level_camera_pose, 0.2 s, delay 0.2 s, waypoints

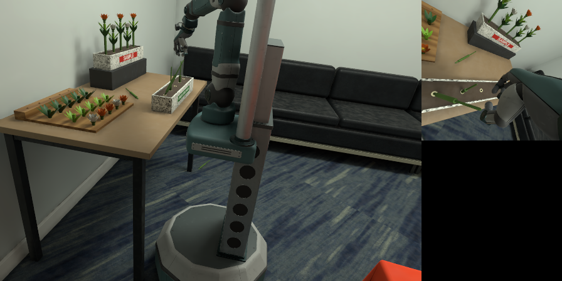R -120 262 1505, 16 99 -4, -57 13 81, 14, tips 17 27 106, 17 68 108, 7 44 74. Base. Camera 1281, 5 43 90, 99 -11 0
R470565626516599496443513581014t500500500i500500500m500500500 B500500500

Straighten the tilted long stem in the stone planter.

R473568623516599496442513581014i501500499
